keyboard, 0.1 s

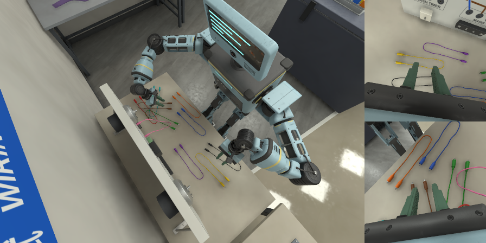R -147 1025 554, 65 76 -3, -5 0 -100, 30. L 194 878 137, -33 90 -28, -65 0 76, 30. Base. Camera 1133, -1 93 37, 100 1 0

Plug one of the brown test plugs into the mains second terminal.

R> a2 f8
